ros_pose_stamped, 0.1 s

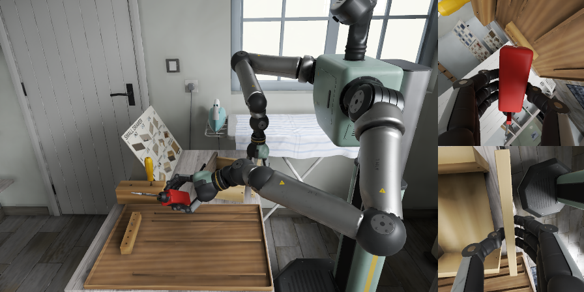R 350 -80 79, 0 0 -100, -98 21 0, 8, tips 0 -15 145, 23 11 146, 0 11 146, -23 11 146. L 640 266 199, 88 -13 -45, -24 70 -67, 35, tips 0 28 145, 23 -24 146, 0 -25 146, -23 -25 147. Base. Camera 483 1022 725, 2 -91 -42, -100 -2 -2
right_pose: {position: {x: 0.3503, y: -0.0803, z: 0.0794}, orientation: {x: -0.627, y: 0.779, z: 0.000, w: 0.001}}
right_gripper: {position: 0.0083}
right_thumb: {thumb_x: 0.0000, thumb_y: -0.0152, thumb_z: 0.1447}
right_index: {index_x: 0.0230, index_y: 0.0112, index_z: 0.1459}
right_middle: {middle_x: 0.0000, middle_y: 0.0108, middle_z: 0.1460}
right_ring: {ring_x: -0.0230, ring_y: 0.0109, ring_z: 0.1459}
left_pose: {position: {x: 0.6403, y: 0.2655, z: 0.1994}, orientation: {x: -0.298, y: 0.798, z: -0.251, w: 0.460}}
left_gripper: {position: 0.0355}
left_thumb: {thumb_x: 0.0000, thumb_y: 0.0284, thumb_z: 0.1450}
left_index: {index_x: 0.0230, index_y: -0.0245, index_z: 0.1457}
left_middle: {middle_x: 0.0000, middle_y: -0.0247, middle_z: 0.1462}
left_ring: {ring_x: -0.0230, ring_y: -0.0251, ring_z: 0.1466}
base: {forward: 0.0000, left: 0.0000, turn_left: 0.000}

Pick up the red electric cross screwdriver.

right_pose: {position: {x: 0.3500, y: -0.0804, z: 0.0799}, orientation: {x: -0.627, y: 0.779, z: 0.000, w: 0.002}}
right_gripper: {position: 0.0000}
right_thumb: {thumb_x: 0.0000, thumb_y: 0.0152, thumb_z: 0.1284}
right_index: {index_x: 0.0230, index_y: -0.0069, index_z: 0.1369}
right_middle: {middle_x: 0.0000, middle_y: -0.0111, middle_z: 0.1342}
right_ring: {ring_x: -0.0230, ring_y: -0.0062, ring_z: 0.1379}
left_pose: {position: {x: 0.6305, y: 0.2657, z: 0.1940}, orientation: {x: -0.242, y: 0.824, z: -0.216, w: 0.465}}
left_gripper: {position: 0.0208}
left_thumb: {thumb_x: 0.0000, thumb_y: -0.0064, thumb_z: 0.1305}
left_index: {index_x: 0.0230, index_y: -0.0054, index_z: 0.1396}
left_middle: {middle_x: 0.0000, middle_y: -0.0047, middle_z: 0.1400}
left_ring: {ring_x: -0.0230, ring_y: -0.0042, ring_z: 0.1396}
